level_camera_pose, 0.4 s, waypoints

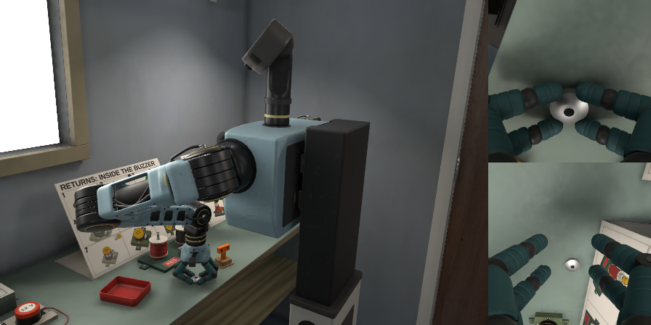R -55 492 1381, 0 100 0, -89 0 46, 42, tips 19 -29 132, 19 29 131, -19 29 131, -19 -29 131. L -125 630 1025, 0 100 0, -100 0 1, 9, tips 18 12 108, 19 -13 108, -19 -14 108, -19 13 108. Base. Camera 622, 1 24 97, 100 -3 0
R486623595500600500411500546042t500500500i500500500m500500500r500500500 L469658506500600500400500501009t500500500i500500500m500500500r500500500 B500500500

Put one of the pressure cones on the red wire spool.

L466651509500600500400500497000t500495497i500508496m500509494r500493496
